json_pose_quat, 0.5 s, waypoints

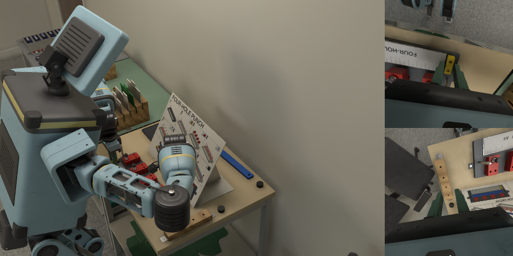R 338 -296 182, 0 0 -100, 1 100 0, 30. L 263 154 41, 0 1 -100, 2 100 1, 23. Base. Camera -165 -1278 1280, 40 69 -60, 85 -53 -4
{"right": {"position": [0.338, -0.296, 0.182], "rotation": [0.001, 0.004, 1.000, -0.001], "gripper": 0.030}, "left": {"position": [0.263, 0.154, 0.041], "rotation": [0.000, 0.009, 1.000, 0.003], "gripper": 0.023}, "base": [0.000, 0.000, 0.000]}

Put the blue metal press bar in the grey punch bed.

{"right": {"position": [0.338, -0.297, 0.182]}, "left": {"position": [0.296, 0.180, 0.131], "rotation": [0.002, 0.009, 1.000, 0.002], "gripper": 0.030}}
